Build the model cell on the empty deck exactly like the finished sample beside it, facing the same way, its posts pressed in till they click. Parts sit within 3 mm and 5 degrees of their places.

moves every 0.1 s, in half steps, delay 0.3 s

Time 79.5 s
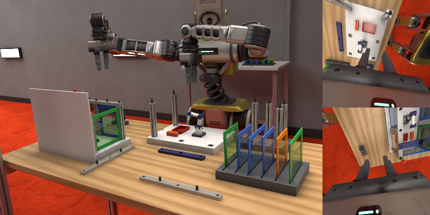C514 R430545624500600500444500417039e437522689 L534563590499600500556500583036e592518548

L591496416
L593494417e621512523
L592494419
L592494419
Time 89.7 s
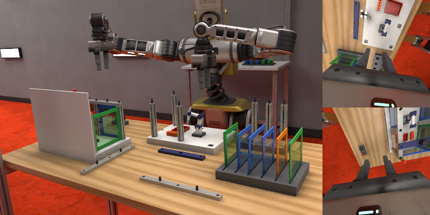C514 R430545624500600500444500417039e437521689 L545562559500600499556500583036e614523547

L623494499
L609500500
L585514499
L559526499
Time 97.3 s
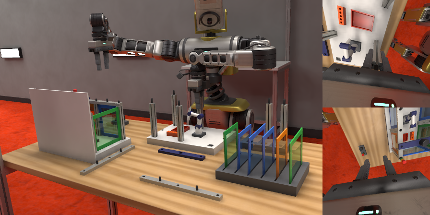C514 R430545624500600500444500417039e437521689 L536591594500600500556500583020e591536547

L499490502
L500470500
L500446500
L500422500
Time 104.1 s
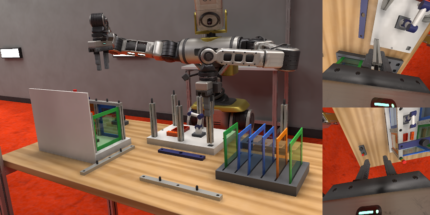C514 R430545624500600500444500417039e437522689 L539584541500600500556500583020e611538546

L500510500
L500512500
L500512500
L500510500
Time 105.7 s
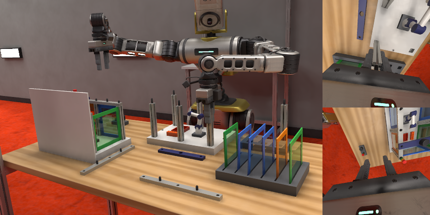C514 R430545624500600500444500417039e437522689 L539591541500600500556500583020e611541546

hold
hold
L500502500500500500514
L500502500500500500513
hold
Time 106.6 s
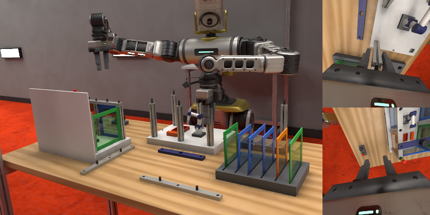C514 R430545624500600500444500417039e437522688 L540591541500600500556500583033e611541546

L500422500
L502412501
L508420501e502454501
L527438502e524450504
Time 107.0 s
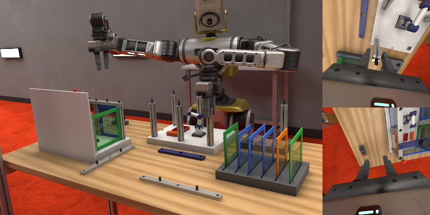C514 R430545624500600500444500417039e437522688 L540580540500600500556500583033e611536546

L560454503
L592468503500500500503
L611480503
L621488504
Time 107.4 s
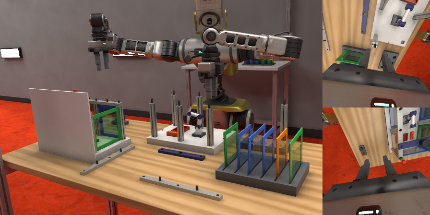C514 R430545624500600500444500417039e437522689 L546566541500600500556500583033e616527547

L625490504
L625490506
L625490506
L621490504
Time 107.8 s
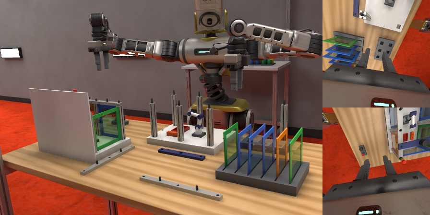C514 R430545624500600500444500417039e437522689 L572562542499600500556501583036e640528554

L613494504
L596504502
L573518503
L548528501
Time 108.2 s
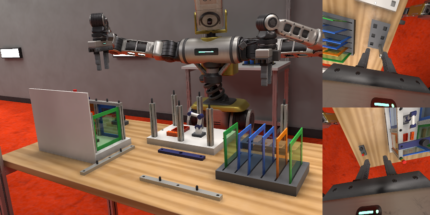C514 R430545624500600500444500417039e437522689 L598560543499600500556501583036e661530570

L521538501
L504538499
L500520500
hold
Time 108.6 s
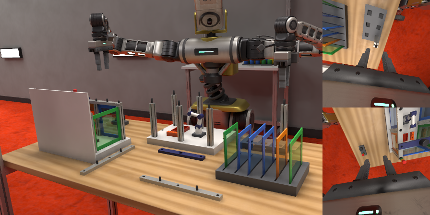C514 R430545624500600500444500417039e437522689 L609566544500600500556500583036e668532579

hold
L499520497
L499544497
L498556499
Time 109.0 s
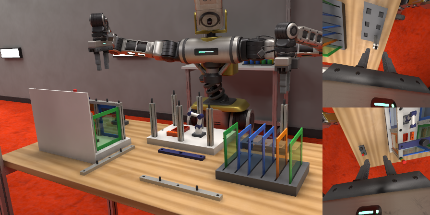C514 R430545624500600500444500417039e437522689 L610568544500600500556500583036e669532580

L498560499500500500500
L500562500
L500560500
L500554500
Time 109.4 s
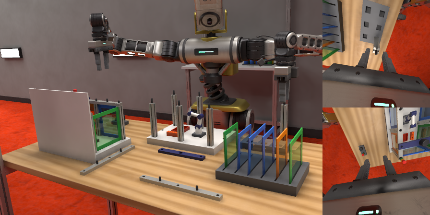C514 R430545624500600500444500417039e437522689 L609580544500600500556500583036e670533581

L500546500
L500526500
L500508500
hold
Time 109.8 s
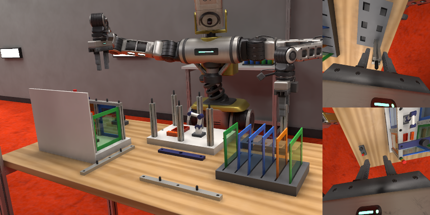C514 R430545624500600500444500417039e437522689 L609592544500600500556500583036e670533582

L500500500500500500464
hold
hold
hold
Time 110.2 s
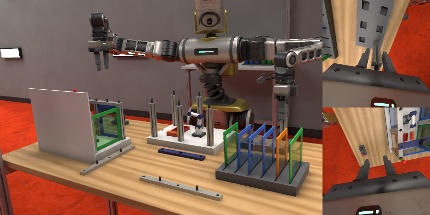C514 R430545624500600500444500417039e437522689 L609593544500600500556500583030e670533582

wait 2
L500478500
L497456501
L491446508
L478448516
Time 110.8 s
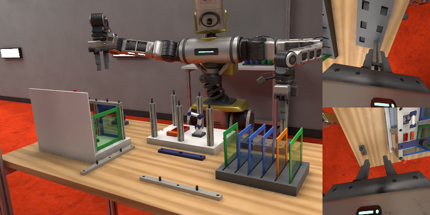C514 R430545624500600500444500417039e437522689 L609591544500600500556500583020e670533582

L453460533
L428470552
Re500502500 L412480563e451496437
L404486567e435488430
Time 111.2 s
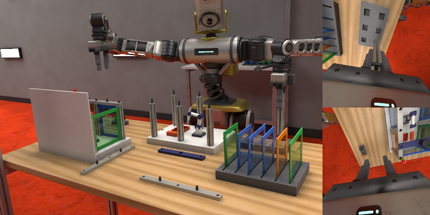C514 R430545624500600500444500417039e437522689 L604580548500600500556500583020e668533579

L401490568e420490423
L403492569
L412494563
L420500556
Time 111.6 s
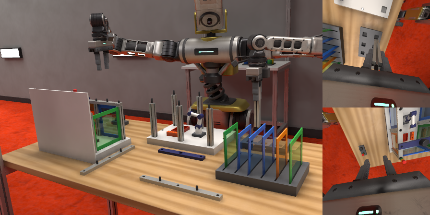C514 R430545624500600500444500417039e437522688 L583577562501600500556500583020e654532563

L439514543
L458526530
L480536516
L494538504
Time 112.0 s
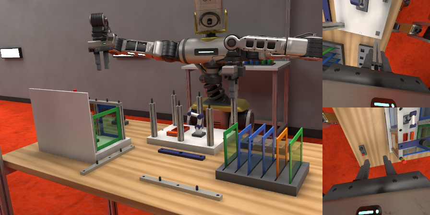C514 R430545624500600500444500417039e437522688 L566577574501600500556500583020e633531551

L500524500
hold
hold
hold
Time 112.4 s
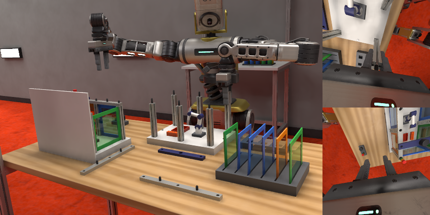C514 R430545624500600500444500417039e437522688 L563584576500600500556500583020e630535549

L501500498
L501504498
L501508498
L501510498
L500512500500498500500
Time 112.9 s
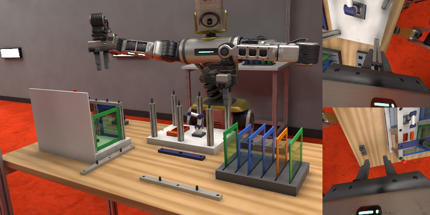C514 R430545624500600500444500417039e437522688 L563585576500600500556500583020e630535550

L500512500
L500510500
L500510500e504498499
L500512500
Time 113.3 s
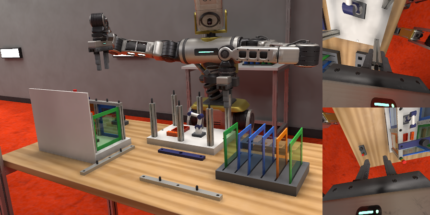C514 R430545624500600500444500417039e437522688 L563587576500600500555500583020e630536550

L500510500
L500510500
L500510500
L500510500
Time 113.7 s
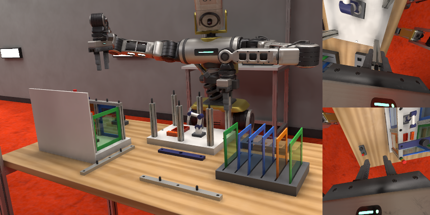C514 R430545624500600500444500417039e437522688 L563590576500600500555500583020e630537550

L501512498
L501516498
L501500498
hold
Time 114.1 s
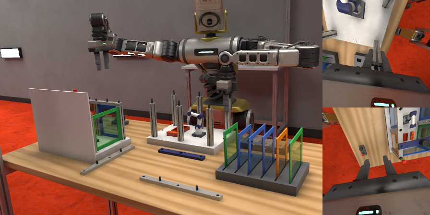C514 R430545624500600500444500417039e437522688 L563591576500600500555500583020e630537550

hold
hold
hold
hold
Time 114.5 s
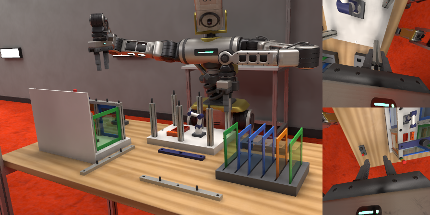C514 R430545624500600500444500417039e437522688 L563591576500600500555500583020e631537550

hold
L499498497
hold
hold
L501498498500500500515
L501498498500500500513
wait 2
L500490500
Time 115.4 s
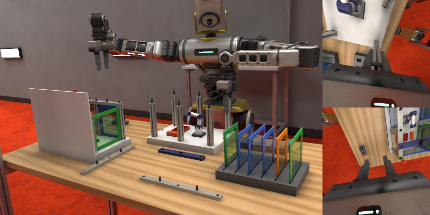C514 R430545624500600500444500417039e437522688 L563591576500600500555500583034e631537550

L500470500
L499444502
L499420502
L499412497
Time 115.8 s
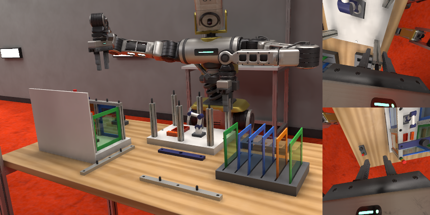C514 R430545624500600500444500417039e437522688 L563589576500600500555500583033e631536550

L500422494500496500500
L498442480500488500500
L493466458501476498500
L490484436501462498500e508490503
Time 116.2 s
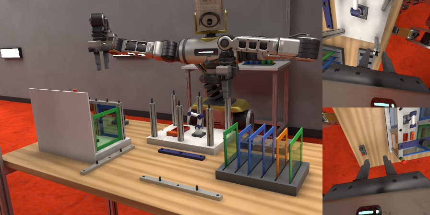C514 R430545624500600500444500417039e437522688 L563572575500600500555500584033e630528550

L487498420500450500500
L486504409500444500487
L486506403500442500500
L485506400500442500500
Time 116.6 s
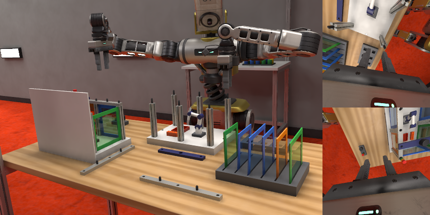C514 R430545624500600500444500417039e437522688 L561565564500600500534499594033e630526550

L483506399498440499500
L482506401498440499500
L484506402497440501500
L484506402497440501500
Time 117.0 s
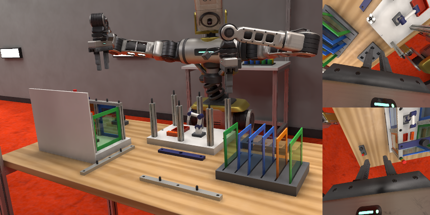C514 R430545624500600500444500417039e437522688 L558566543500600501490499600020e627527549

L483506399498442499500
L483508404498444499500
L485510413498448499500
L488518429497456501500
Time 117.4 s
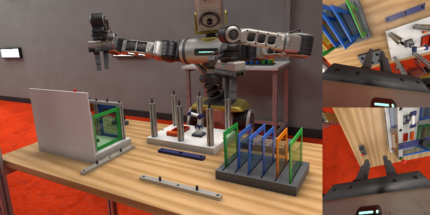C514 R430545624500600500444500417039e437522688 L555567521500600501447499585020e619527547

L490532448497468501500
L494542468498480499500
L496544486
L497532497
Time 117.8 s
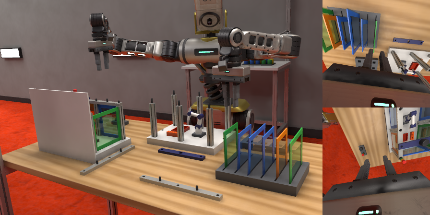C514 R430545624500600500444500417039e437522688 L553570504500600501420499560020e609528546

L500516500
hold
hold
hold
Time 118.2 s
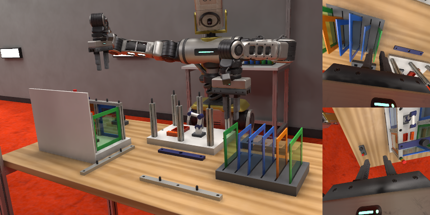C514 R430545624500600500444500417039e437522688 L552578501500600500417500555020e608531546

L498516499
L498534499
L500546500
L500548500
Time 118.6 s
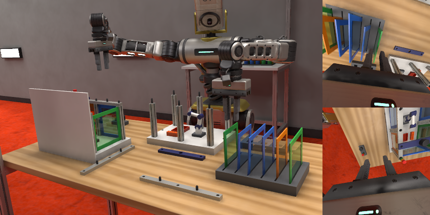C514 R430545624500600500444500417039e437522688 L552580501500600500417500556020e608531546

L500546500e504512501
L500538500
L500520500
hold
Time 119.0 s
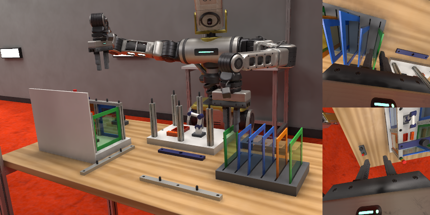C514 R430545624500600500444500417039e437522688 L552590501500600500417500556020e608535546

hold
L500500500500500500480
hold
hold
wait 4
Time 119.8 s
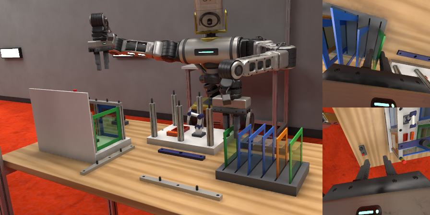C514 R430545624500600500444500417039e437522688 L552593501500600500417500556020e608536546

hold
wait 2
L500476500
L497452501500502500500
L493430508500506500500
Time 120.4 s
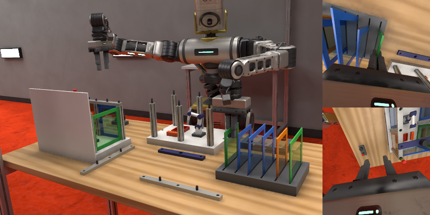C514 R430545624500600500444500417039e437522688 L552593501500600500417500556002e608536546

L485420520500512500500
L470414541500526500500
L456414557500538500500
L448414567500546500500
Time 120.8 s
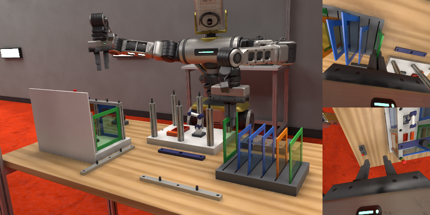C514 R430545624500600500444500417039e437522688 L550579503500600500420500559002e608530546

L444416572502548501500
L442418573502548501500e461456510
L444418574500548500500e458436518
L441422577500552500500e456428525
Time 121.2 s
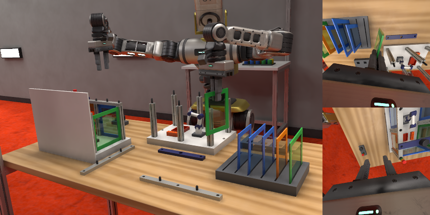C514 R430545624500600500444500417039e437522688 L539560517500600500443500582002e603521547

L438428580500554500500e452432530
L434448585500556500500e446450530
L431466589500560500500
L429478592502562501500e437480530
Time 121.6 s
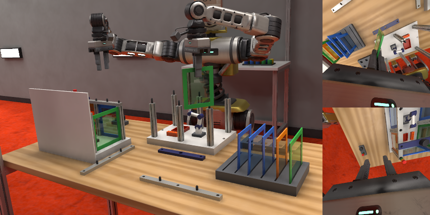C514 R430545624500600500444500417039e437522688 L526542534500600500480500598002e593507552

L429482592502560501500e437474536
L434488585500556500500e439480539
L442496573500550500500
L456510557500538500500
